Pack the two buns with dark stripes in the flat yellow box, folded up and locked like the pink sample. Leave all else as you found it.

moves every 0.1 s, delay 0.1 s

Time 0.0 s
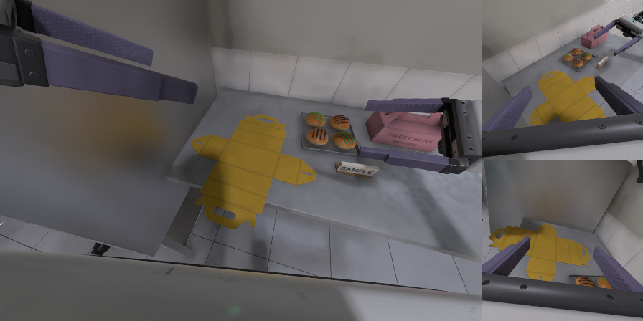C553 R569562319416528546543483589128e623580223 L475528310565553554564500423128e395476210

hold
R500497500 L500497500
R500491500e500491500 L500491500e500491500
R500483500e500482500 L500483500e500482500
R500477500e501478500 L500477500e501478499
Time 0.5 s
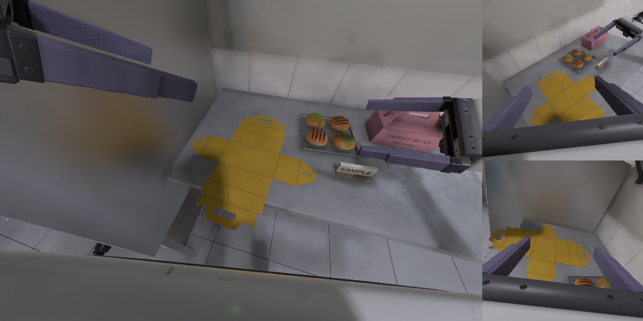C553 R569561319416528546543483589128e624581223 L475528310565553554564500423128e395477209

R500475500e501478501 L500476500e502479498
R500477500e500479501 L500478500e500480499
R500480500e500480500 L500479500e499480500
R500482500e499481499 L500481500e499480501
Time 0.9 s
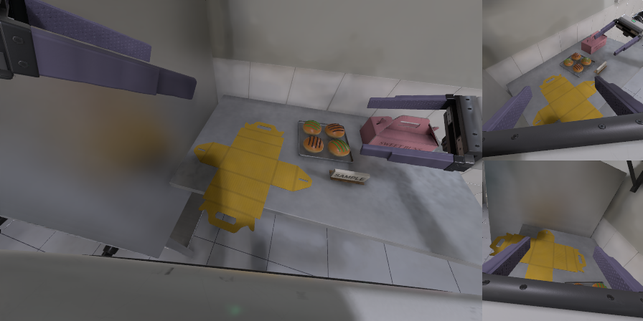C553 R569560319416528546543483589128e624580224 L475527310565553554564500423128e396476209

R500487500e498483498 L500487500e497481503
L500495500
hold
R500500500
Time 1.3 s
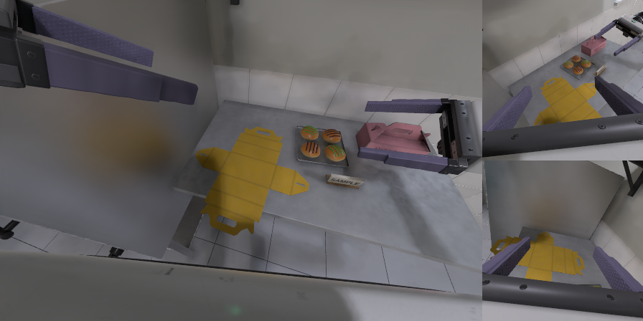C553 R569562319416528546542483589128e623580223 L475529310565553554564500423128e395475210

hold
hold
B499500501
B493500510
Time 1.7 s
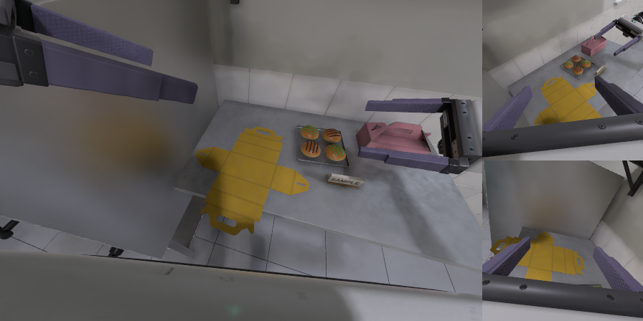C553 R569561319416528546543483589128e623580223 L475528310565553554564500423128e395476210

B483500525
B472499542
R498498498 L498499497 B464498554
B458498562
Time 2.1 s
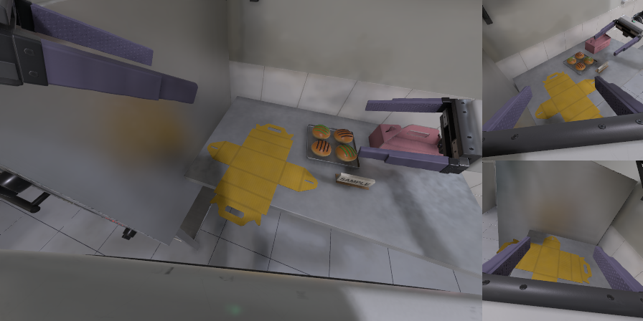C554 R569561319416528546542483589128e624580222 L475528310566553554564500423128e395475214

R500500500 B456497566
R500500500 B457497565
B461498559
B467499549
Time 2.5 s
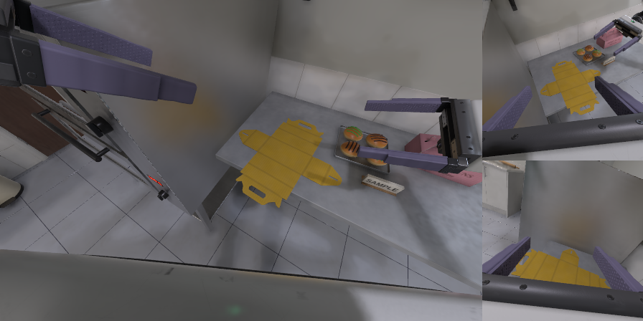C553 R569561319416528546542482589128e624580223 L475528310566553554564500423128e395476210

B477499535
B488499519
R502501501
R502501501 L502501503
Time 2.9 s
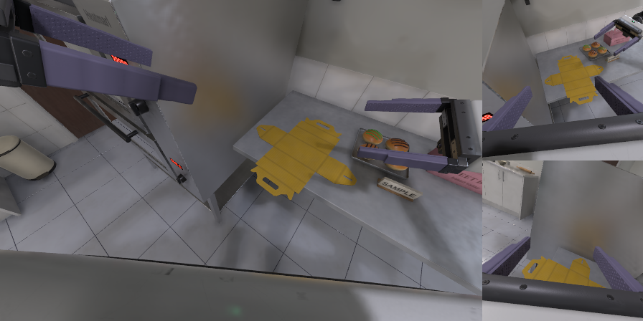C553 R569561319416528546543482589128e624580223 L475528310566553554564500423128e395476210

L501500501
hold
hold
hold
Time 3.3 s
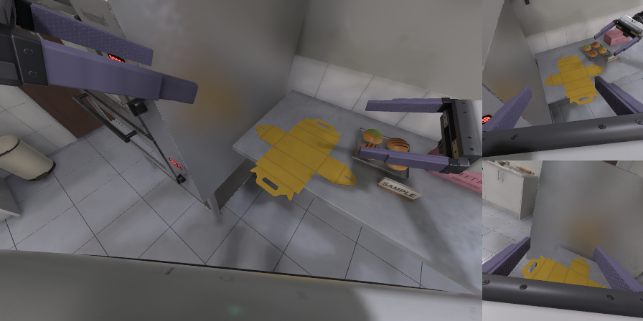C553 R569561319416528546543483589128e624580223 L475528310565553554564500423128e395476210

hold
B496500500
B483500500
B468500500
B457500500
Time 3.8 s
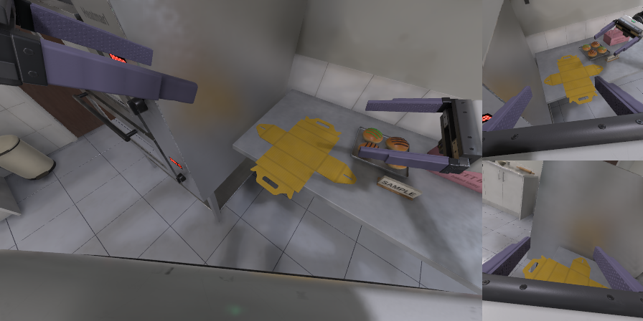C554 R569562319416528546542483589128e623579222 L475529310565553554564500423128e395475208

B456500500
B465500500
B481500500
hold
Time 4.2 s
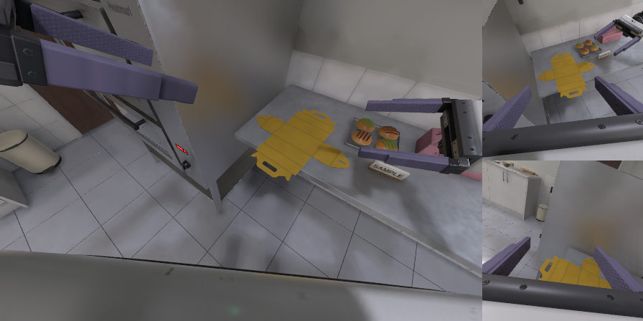C553 R569561319416528546543482589128e624580224 L475528310565553554564500423128e395476210

hold
hold
hold
hold
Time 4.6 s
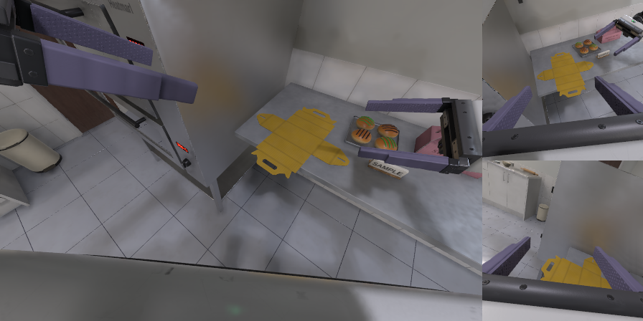C554 R569561319416528546543483589128e623580223 L475528310565553554564500423128e395475209

hold
hold
hold
L500500499500501500500
L500501497500503500500
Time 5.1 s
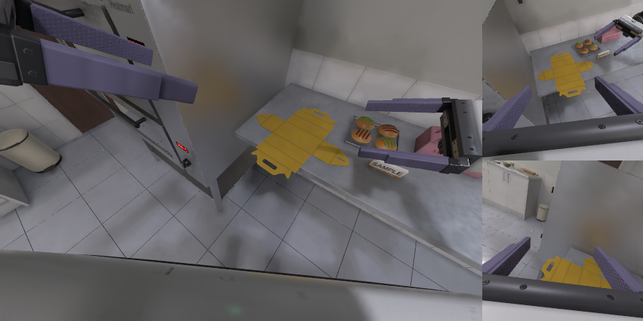C553 R569561319416528546543483589128e623580223 L475528310565553554564500423128e395476210

L500502496501505500500
L500503495502507501500e482512508
L499504493502509501500e478516511
L498506492502511501500e476519513
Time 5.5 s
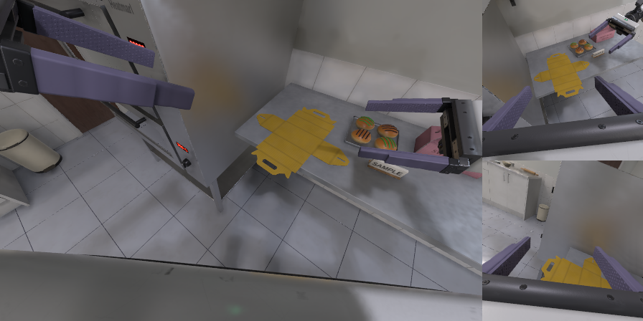C553 R569561319416528546543483589128e623580223 L475529308569553550558502418128e390479212

L497508492502512501500e475522515
L497510492503513502500e474526517
L496513492504514502500e474530519
L495516493504514502500e474534521
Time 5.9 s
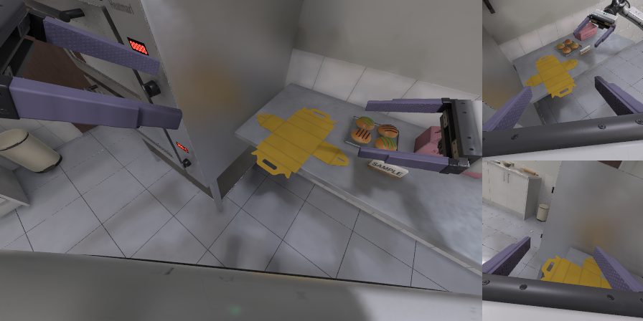C553 R569562319416528546543483589128e623580223 L474533305576552538542506409128e379489218

L495519494505514503500e476538523
L495522495506514503500e478542523
L496525496506514503500e482543525
L497527498506514504500e486544527
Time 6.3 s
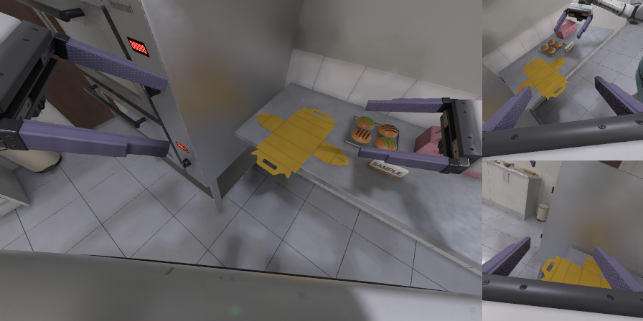C553 R569561319416528546543483589128e624580223 L472540302581552527523513404128e368506228

L498530500506513504500e490546527
L500531502506512504500e493547526
L502531502507511504500e498545526
L503531503507510504500e502545524
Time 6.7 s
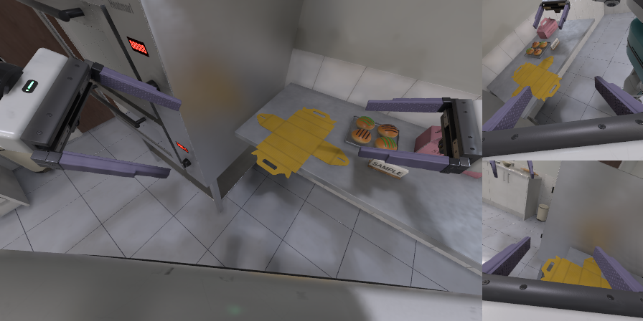C553 R569561319416528546543483589128e624580223 L471554302583554513499525403128e363527240

L505529504507509504500
L507527505506507504500
L508525505505506504500e509536518
L509523504505506503500e511534516
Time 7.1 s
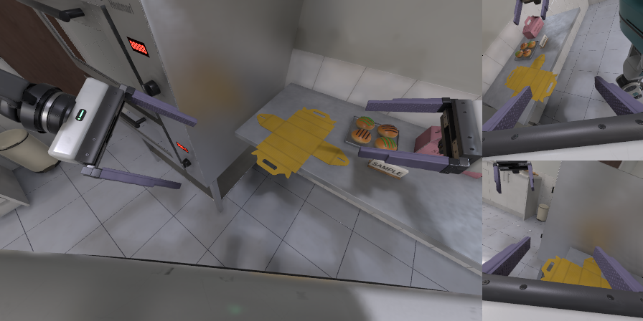C553 R569561319416528546543483589128e624580223 L473567304581558507484534407128e365545249

L508520504504505503500e511528514
L507516503504504503500e510522511
L507512503503503502500e508516509
L505509502502502501500e506513505
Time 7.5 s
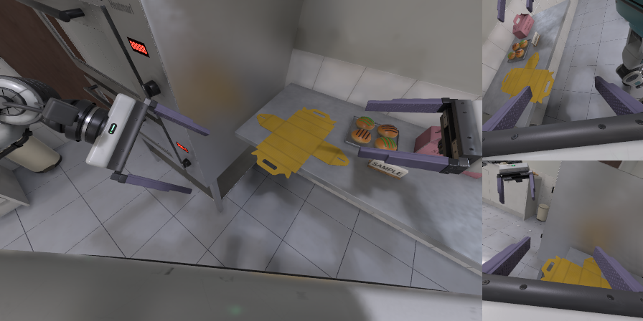C553 R569561319416528546543483589128e623580223 L477576305579561505475539411128e370559255

L503505501501501501500
L501502500
L500501500
hold
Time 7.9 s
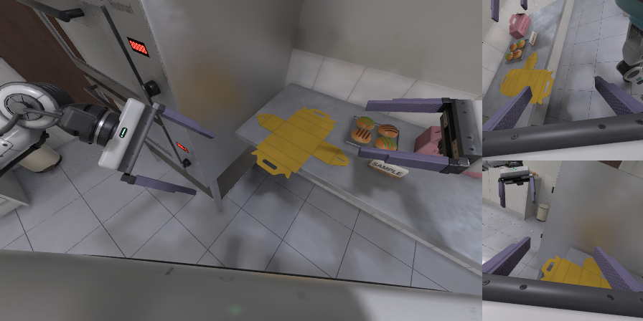C553 R569561319416528546543483589128e624580223 L479578306579562504473541413128e372562257

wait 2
L501502501501500500500
L503507504501500501500e505509504
L506513506501501502500e511518508
L510519509501501502500e517524511
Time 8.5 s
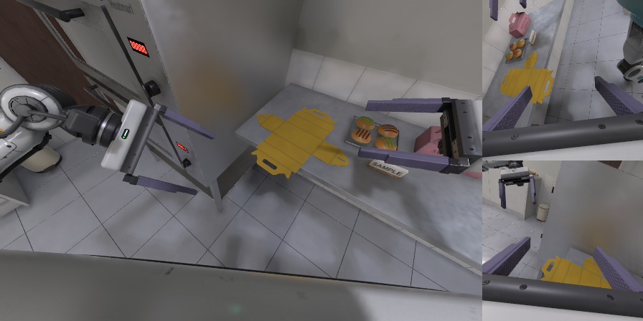C553 R569561319416528546543483589128e624580223 L479580307578562505472541413128e373564258

L514525511501501503500e521529512
L518529512501501504500e526533513
L521531512501501504500e532534513
L525531510501500505500e535533512
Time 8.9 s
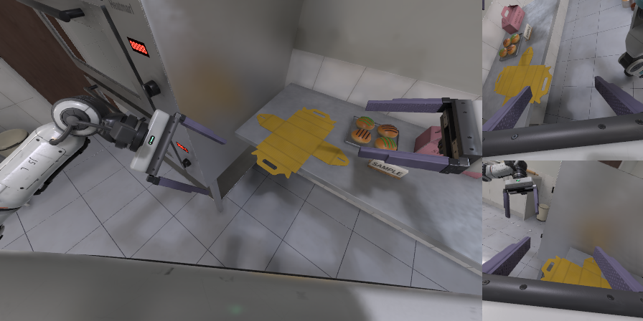C553 R569561319416528546543483589128e624580223 L485590311575565504469541414128e382576263

L527530508501500506500e538531511
L527527506502501506500e539527509
L526523503501501505500e536523506
L524518501501500504500e532518505
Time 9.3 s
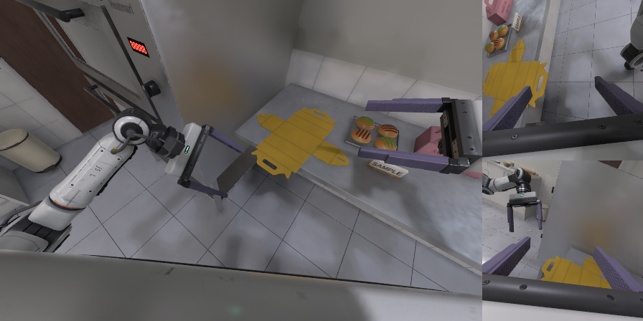C553 R569561319416528546543483589128e623580223 L497604315570571504465540415128e399590268

L519513501501500504500e526513503
L513508501e518508502
L507504500e509504500
hold
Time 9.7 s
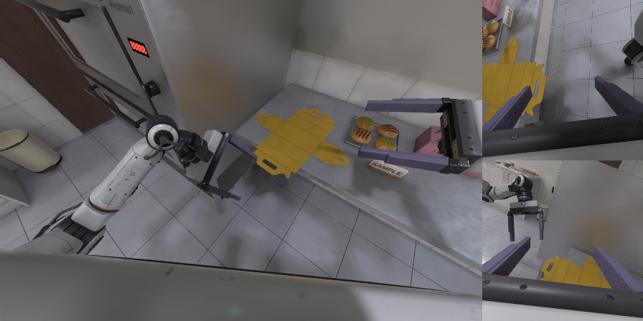C553 R569561319416528546543482589128e623580223 L505610315566575504462539416128e410596270

hold
hold
B500500494
B500500483
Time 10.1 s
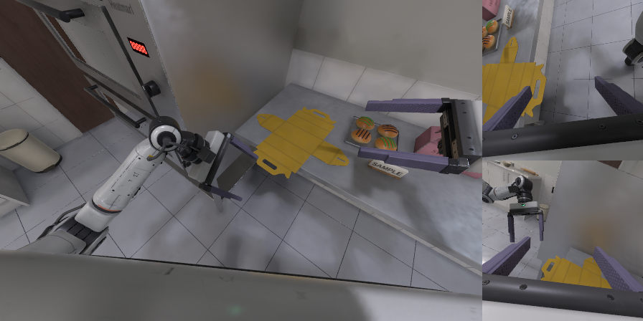C553 R569562319416528546543483589128e623580223 L506610315566575504462539416128e411596269

B500500469
R501500499 B500500456
L501500500 B500500445
B500500437
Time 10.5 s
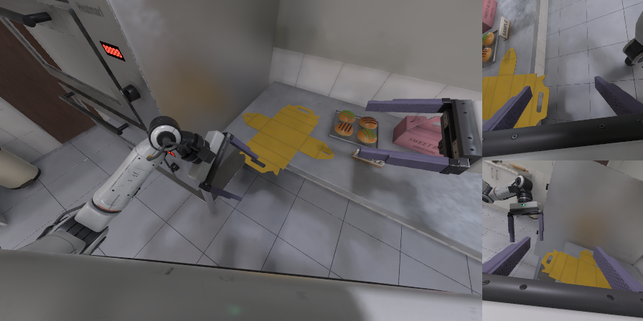C553 R569562319416528546543483589128e623580225 L506610315567575504462539416128e410596268

R501500500 B500500431
B500500428
B500500428
B500500431
